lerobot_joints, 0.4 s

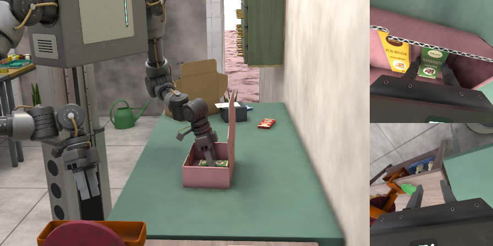R joints -1 48 -55 133 11 -88 31, 315 -285 131, 39 -14 -91, -34 89 -29, 44. L joints -18 20 -26 111 23 -77 37, 317 281 20, 25 13 -96, -47 88 0, 52. Torso joints 890. Base. Camera 1191 -956 654, -60 74 -30, 79 62 -4
{"right_j1.pos": -1.5, "right_j2.pos": 47.9, "right_j3.pos": -54.9, "right_j4.pos": 133.0, "right_j5.pos": 11.3, "right_j6.pos": -88.2, "right_j7.pos": 30.5, "right_grip.pos": 40, "left_j1.pos": -17.5, "left_j2.pos": 20.0, "left_j3.pos": -26.0, "left_j4.pos": 111.4, "left_j5.pos": 22.7, "left_j6.pos": -77.5, "left_j7.pos": 37.1, "left_grip.pos": 47, "t1.pos": 890.2, "forward.pos": 0.0, "left.pos": 0.0, "turn_left.pos": 0.0}

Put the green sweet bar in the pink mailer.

{"right_j1.pos": -1.4, "right_j2.pos": 48.0, "right_j3.pos": -54.9, "right_j4.pos": 133.1, "right_j5.pos": 11.2, "right_j6.pos": -88.2, "right_j7.pos": 30.7, "right_grip.pos": 40, "left_j1.pos": -17.6, "left_j2.pos": 20.0, "left_j3.pos": -25.9, "left_j4.pos": 111.4, "left_j5.pos": 22.6, "left_j6.pos": -77.4, "left_j7.pos": 37.1, "left_grip.pos": 69, "t1.pos": 890.2, "forward.pos": 0.0, "left.pos": 0.0, "turn_left.pos": 0.0}
